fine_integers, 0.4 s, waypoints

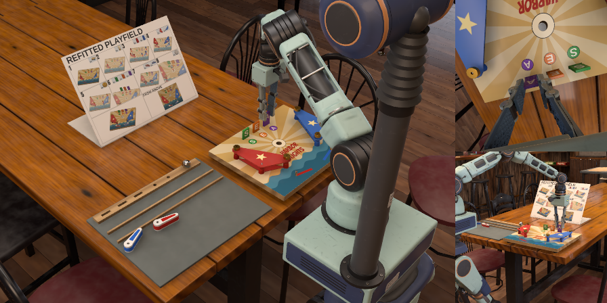R 571 -332 80, 0 0 -100, 0 100 0, 27. Base. Camera -446 907 1154, 55 -57 -61, -72 -69 0
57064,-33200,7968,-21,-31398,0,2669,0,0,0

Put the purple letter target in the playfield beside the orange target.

57064,-33200,7368,-21,-31397,0,1889,-10,13,-2
